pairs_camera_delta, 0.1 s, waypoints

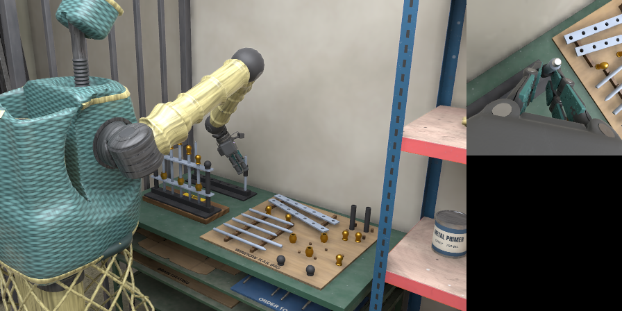R 37 54 2191, 50 81 30, 1 34 -94, 19. Base. Camera 915, 0 -94 -33

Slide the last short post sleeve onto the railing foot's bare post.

position x=+0 y=+44 z=+16 rotation rx=-0.5 ry=-0.3 rz=+0.4 grip=-19 | base forward=+0 left=+0 turn_left=+0.0
